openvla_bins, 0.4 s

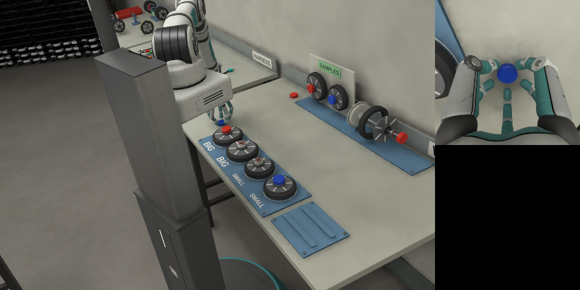R 18 -127 1957, 17 83 53, 59 -51 62, 55, tips 0 -35 147, 34 -11 147, 21 29 146, -21 29 147, -33 -11 146. Base. Camera 957, -17 -83 -53

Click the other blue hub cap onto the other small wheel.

130 136 133 128 128 128 52 128 138 128 120 131 128 123 120 127 133 120 128 136 130 127 128 128 128
